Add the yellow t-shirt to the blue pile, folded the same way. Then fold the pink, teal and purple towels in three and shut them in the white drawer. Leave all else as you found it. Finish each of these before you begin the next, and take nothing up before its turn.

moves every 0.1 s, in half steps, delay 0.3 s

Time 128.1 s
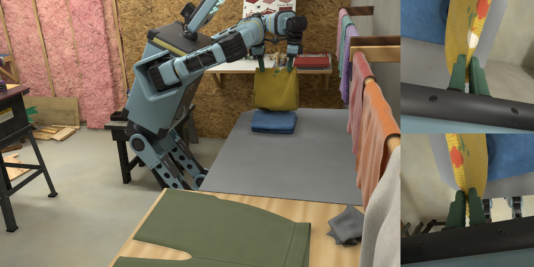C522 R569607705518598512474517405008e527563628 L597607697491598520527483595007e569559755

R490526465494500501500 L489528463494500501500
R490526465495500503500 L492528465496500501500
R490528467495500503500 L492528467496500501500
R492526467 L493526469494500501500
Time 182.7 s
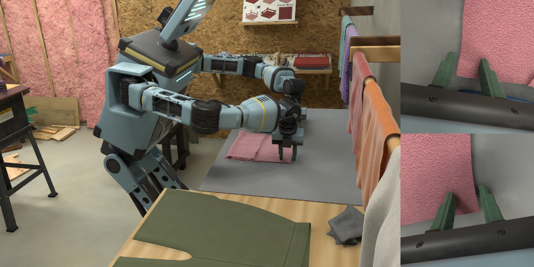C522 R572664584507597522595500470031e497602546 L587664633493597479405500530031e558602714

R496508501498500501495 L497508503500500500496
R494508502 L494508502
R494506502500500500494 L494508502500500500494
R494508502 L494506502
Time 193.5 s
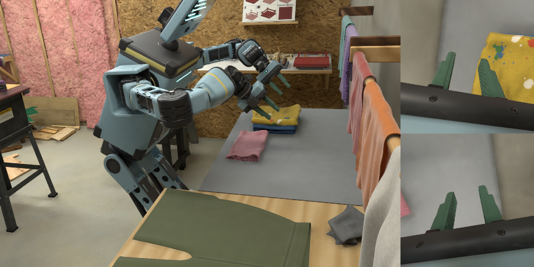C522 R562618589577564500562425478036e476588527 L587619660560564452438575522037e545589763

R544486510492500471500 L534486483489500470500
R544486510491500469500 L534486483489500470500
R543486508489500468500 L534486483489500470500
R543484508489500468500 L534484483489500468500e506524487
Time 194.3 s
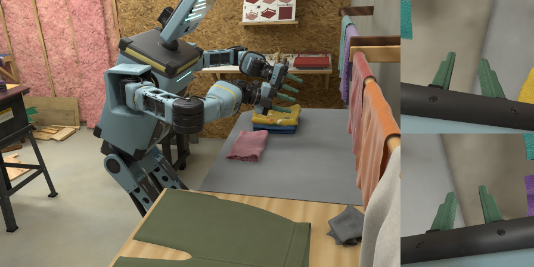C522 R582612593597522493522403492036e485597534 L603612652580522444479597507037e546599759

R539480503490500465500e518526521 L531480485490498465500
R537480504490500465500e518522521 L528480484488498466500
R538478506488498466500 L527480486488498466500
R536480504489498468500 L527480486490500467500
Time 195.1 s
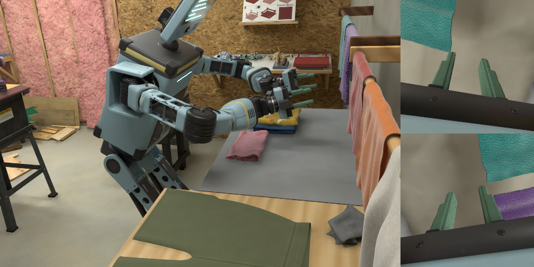C522 R598604595597474494475404508036e493609543 L615604646580475445525597492037e549614749

R526482501491500474500 L519484489492498473500
R523482500491498476500 L517482490493498475500
R519484500492498477500 L514484491492500477500
R517486500494500477500 L512486492493500479500
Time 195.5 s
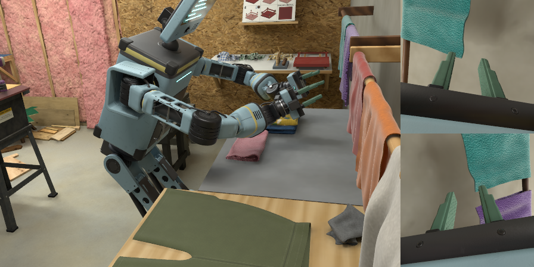C522 R604600595589454498455412515036e497612550 L620600643573454449545588485037e550620741

R517486500495500480500 L513486493493498481500
R515490499495498485500 L511488494494498483500
R508492497497500491500
hold
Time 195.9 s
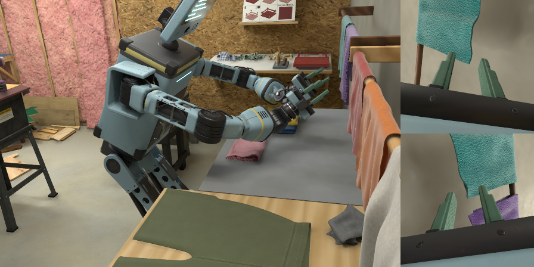C522 R608596595580439501440422519036e501613556 L623597641564440452559578481037e551621733

L500498500500500500500
L500500500
L502500499
R508494497 L509498497501500497500
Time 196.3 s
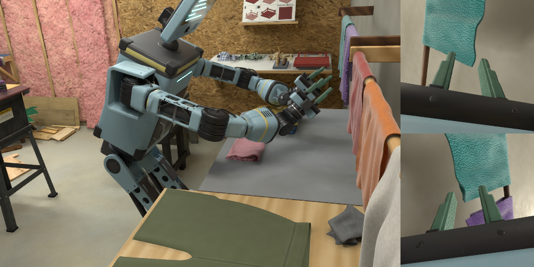C522 R610595595576435503436426520036e502613558 L624595640561435454564574480037e551621731

R513486495499500498500 L518492491
R519478493498498494500 L525486487499500496500
R523474492 L529484485499500496500
R526472491499500496500e516478522 L529482487499500496500
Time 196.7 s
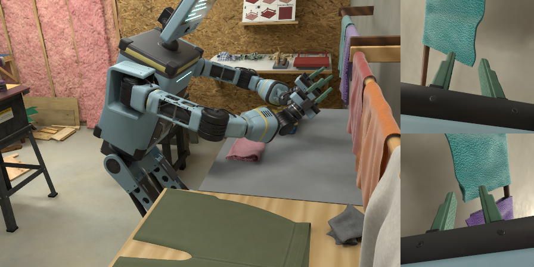C522 R611594594576435503436426520036e503612559 L626595640560435454565573480037e552620729

R524472491499500496500e519478523 L530478489499500496500
R525470493 L528476490
R524474491 L526476491
R521476493 L521476493
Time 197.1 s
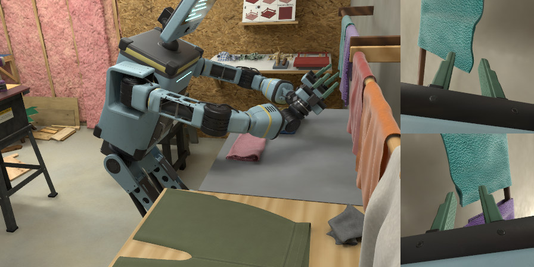C522 R616589593573432504433429521036e506608563 L632591637558432454567571479037e554617722

R517482494 L515480495
R509490497 L509490497
R504496499 L504496501
hold
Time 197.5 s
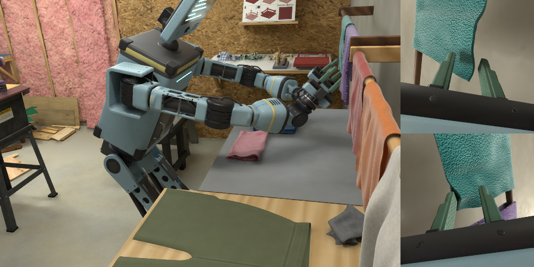C522 R621583591573432505433429521036e509605567 L637586635557432454567571479037e555614718

hold
hold
hold
hold
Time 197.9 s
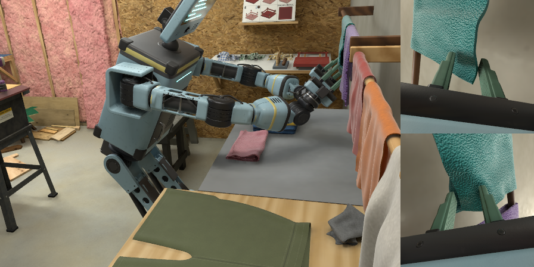C522 R622583591573432505433429521036e509605568 L638585635557432454567571479037e555614717

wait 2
R500500500500500500490 L500500500500500500463
R500500500500500500490
R500500500500500500490
R500500500500500500490
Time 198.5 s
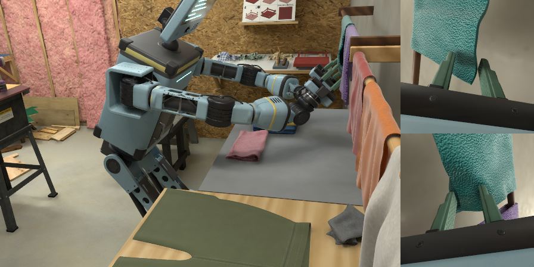C522 R622582591573432505433429521033e509605568 L638585635557432455567571479028e555614717

R500500500500500500490
R500500500500500500492
R500500500500500500493
hold
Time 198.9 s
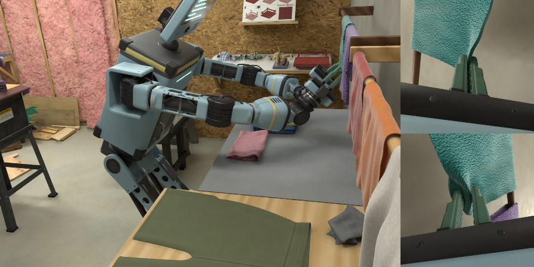C522 R622582591573432505433429521014e509605568 L638585635557432455567571479003e555614717

hold
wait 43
R489498504501502504500 L487494505501500504500
R477494506503502509500 L474488509503500509500
R467490510504500511500 L465484515504500511500e497498556
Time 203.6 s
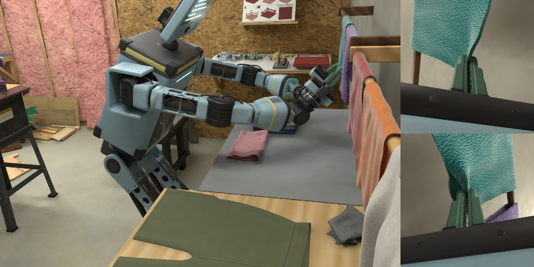C522 R622582591573432505433429521006e509605568 L638585635557432454567571479003e555614717

R465488510505500513500 L460484514504500511500
R464488513505500515500 L459482515505500513500
R460486512505500515500 L457482515506502517500
R458484513504500518500e477484459 L455476516504502518500
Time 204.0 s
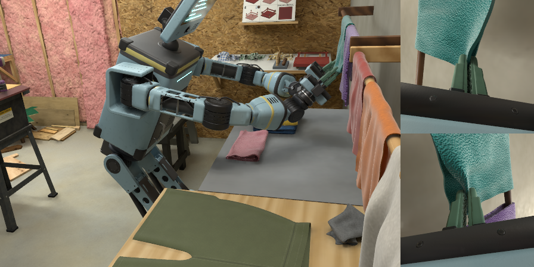C522 R616581592578437502438424519006e504605558 L632582637562437453562576481003e554614728

R456482514504500518500e478478463 L453474517504500518500
R454478514507500519500e480474467 L453472517507500519500
R454478514508500523500 L453472517508500523500
R454472514508498527500 L453472517508502527500
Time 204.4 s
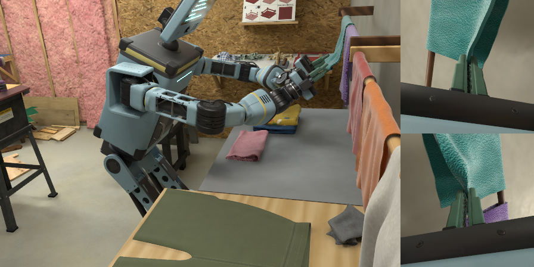C522 R608578595585447500448416516006e499602549 L622578641569447451552584483003e553612739

R454472514508498529500 L453468517509502531500
R452468515509498531500 L453464517510502533500e495428534
R450466516510498533500 L450464516510502533500e494424530
R450464514510498533500 L450464516510502535500
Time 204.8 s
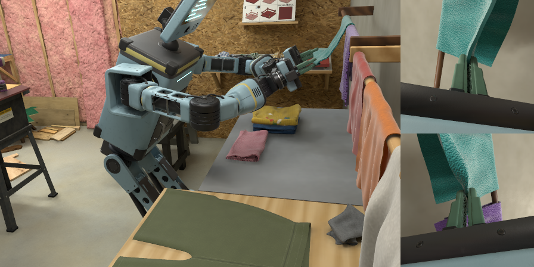C522 R597572598593463498464407511006e494594542 L612572644577463448537592488003e551602748

R452466515510498535500 L452466515512502534500
R452464515512500534500e484426497 L454466514512502534500
R452468515510500535500 L454470514510502535500
R453472512510498535500 L454472514510502535500
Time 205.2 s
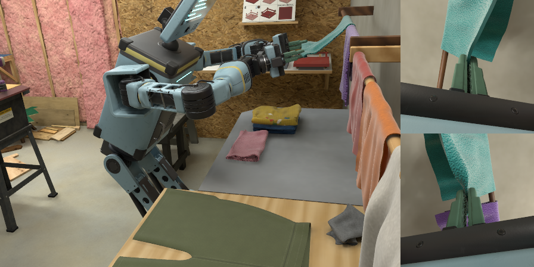C522 R587565601599486498486401504005e490581539 L601564648582486445514599495003e550587754

R455476512512498534500 L453476512510502535500
R456480514511498532500 L455480512510502535500
R458482513511498532500 L457482511508502535500
R460484512511498532500 L459484510508502535500
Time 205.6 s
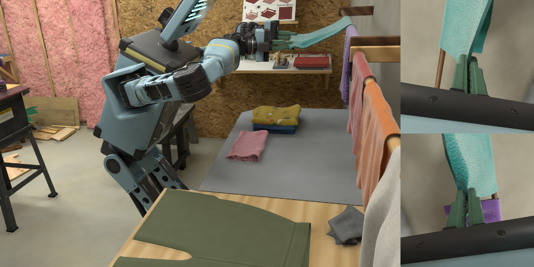C522 R576558605599511499511401496005e487568539 L591558651582511443490599504003e547576756

R460484512511498532500 L459484510510502533500
R462486512511498530500 L462486512509502531500e491462493
R464486511510498528500 L464488511508502529500
R465488510510498528500 L465488510508502529500
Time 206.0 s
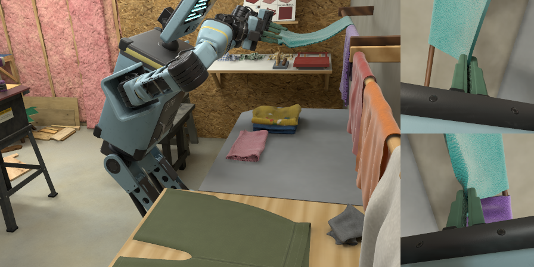C522 R566554608593537503537408487005e485560541 L580553654574537444463592511003e546567754

R469490509508498527500e496474512 L469490507508502529500
R471490508509498524500 L470490506507502525500
R471492508509498524500 L473492508506502523500
R476494509508498523500 L475494507506502523500
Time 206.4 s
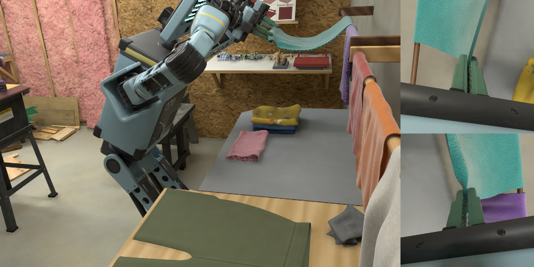C522 R559551610585553507553417482005e484554543 L574551656565553446447583517003e545561752

R479494507507498519500 L477494506506502521500
R480498505506500517500 L480496505505502520500
R482496504505500515500 L482498504504500516500
R491498503503500509500 L489498504503500509500
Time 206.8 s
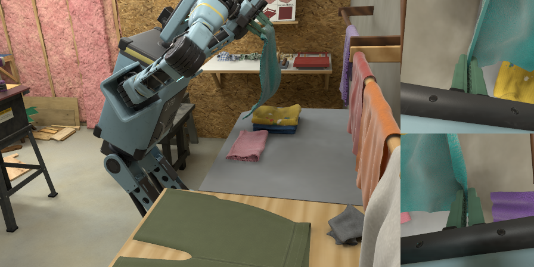C522 R553549612574566512567429478005e484552546 L568549658554566448434572521003e544557749

hold
hold
R499500498
hold
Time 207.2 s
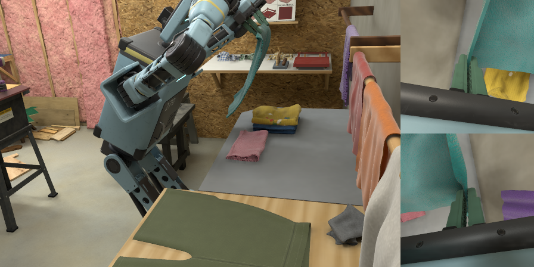C522 R550549613568572514573435476005e485551547 L565549659548572449427565524003e544556748

hold
hold
R501500497
hold
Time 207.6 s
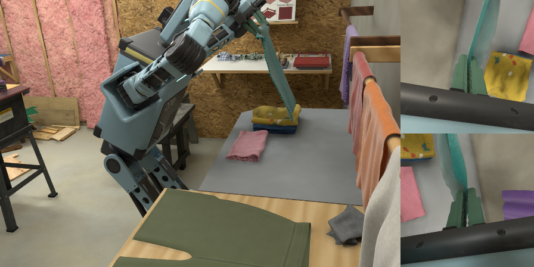C522 R550549612568572514572435476005e484551547 L565549659548572449428565524003e544556748

hold
hold
hold
hold
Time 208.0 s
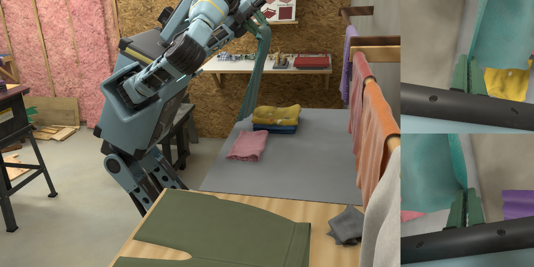C522 R550549612568571514572435476005e484551546 L565549659548572449428565524003e544556748

hold
hold
hold
hold
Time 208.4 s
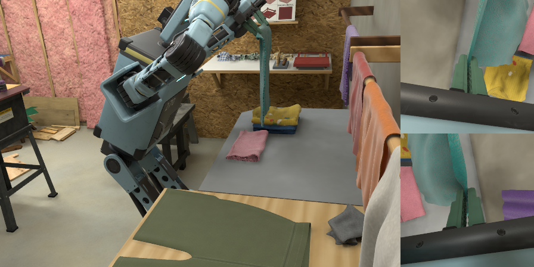C522 R551549612568571514572435476005e484551546 L565549659548572449428565524003e544556748

hold
hold
hold
hold
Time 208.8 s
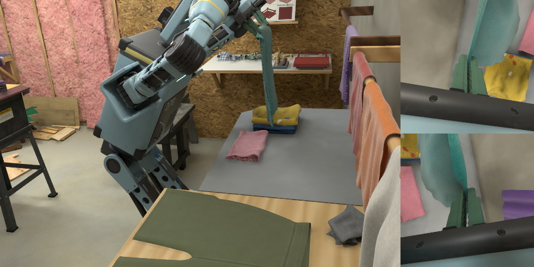C522 R551549612568571514572435476005e484551546 L565549659548572449428565524003e544556748

hold
hold
hold
hold
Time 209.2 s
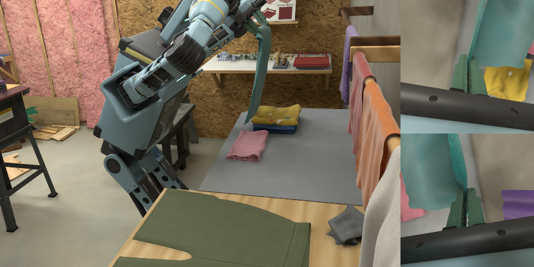C522 R551549612568571514572435476005e484551546 L565549659548572449428565524003e544556748

hold
hold
hold
hold
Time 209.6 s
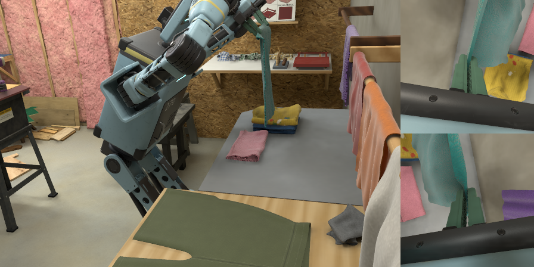C522 R551549612568571514572435476005e484551546 L565549659548572449428565524003e544556748

hold
hold
hold
hold
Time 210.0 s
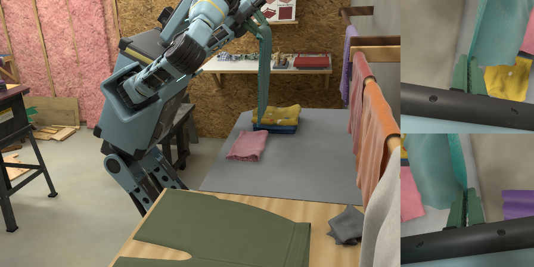C522 R551549612568571514572435476005e484551546 L565549659548572449428565524003e544556748

hold
hold
hold
hold
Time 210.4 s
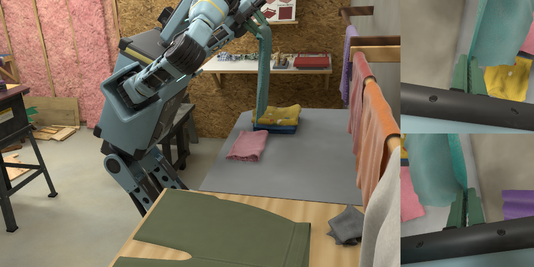C522 R551549612568571514572435476005e484551546 L565549659548572449428565524003e544556748

hold
hold
hold
hold
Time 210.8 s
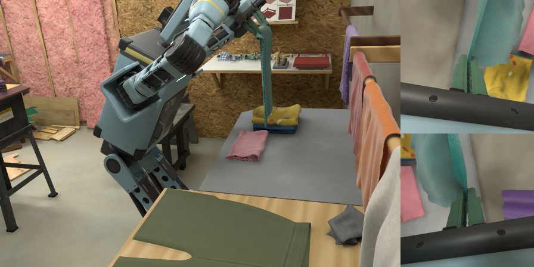C522 R551549612568571514572435476005e484551546 L565549659548572449428565524003e544556748

R505500490497500499500 L506500487499500498500
R511498477496502495500 L514500474498498494500
R515498465495504491500 L519498464499498492500
R517498460494504489500 L520496461498498488500
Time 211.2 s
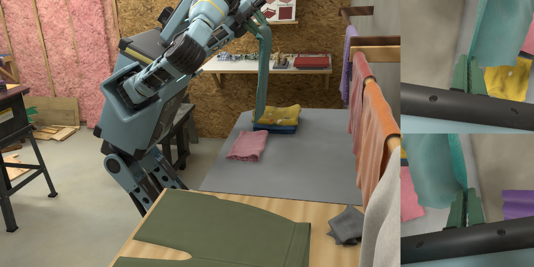C522 R551549612569571514572435477005e484551546 L565549658548571449428565523003e544556747

R519496457494504489500 L521496457497500486500
R521496457493504487500 L522496454497500486500e504490471
R524496453493504487500 L525496451497498486500
R523496451493504487500e482510479 L525496451497498486500
